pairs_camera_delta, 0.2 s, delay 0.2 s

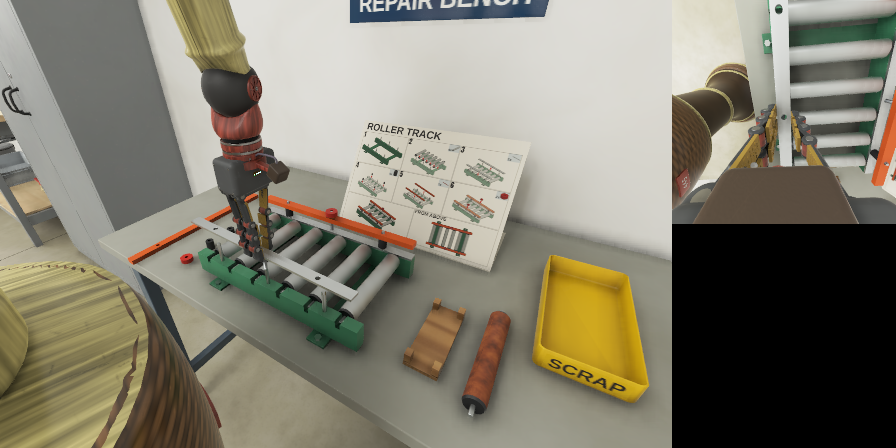R -145 38 617, 2 85 52, 59 -44 68, 22. Camera 498, -3 -85 -52

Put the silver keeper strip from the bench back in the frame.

position x=+5 y=+12 z=+0 rotation rx=+0.0 ry=-1.4 rz=-1.2 grip=-8
